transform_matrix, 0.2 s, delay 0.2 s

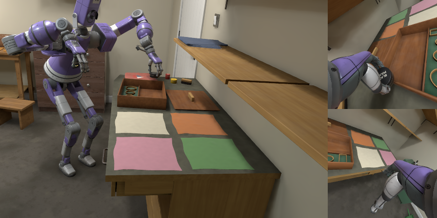R 515 -293 223, 0 0 -100, 100 0 0, 96, tips 15 -12 123, 21 106 124, 4 106 125, -13 107 122. L 550 263 120, 1 0 -100, -100 0 -1, 55, tips 15 -12 124, 24 -82 125, 6 -83 125, -10 -43 56. Base. Camera 1690 -1075 585, -56 73 -38, 77 64 9
right matrix: -0.002 1.000 -0.001 0.515 1.000 0.002 -0.003 -0.293 -0.003 -0.001 -1.000 0.223; gripper: 0.096; thumb: 0.015 -0.012 0.123; index: 0.021 0.106 0.124; middle: 0.004 0.106 0.125; ring: -0.013 0.107 0.122
left matrix: 0.002 -1.000 0.006 0.550 -1.000 -0.002 0.003 0.263 -0.003 -0.006 -1.000 0.120; gripper: 0.055; thumb: 0.015 -0.012 0.124; index: 0.024 -0.082 0.125; middle: 0.006 -0.083 0.125; ring: -0.010 -0.043 0.056
base: 0.000 0.000 0.000

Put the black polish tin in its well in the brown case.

right matrix: -0.002 1.000 0.000 0.515 1.000 0.002 -0.003 -0.293 -0.003 0.000 -1.000 0.223
left matrix: -0.035 -0.999 -0.002 0.521 -0.999 0.035 0.002 0.191 -0.002 0.002 -1.000 0.121; gripper: 0.041; thumb: 0.016 -0.030 0.122; index: 0.023 -0.073 0.124; middle: 0.006 -0.074 0.123
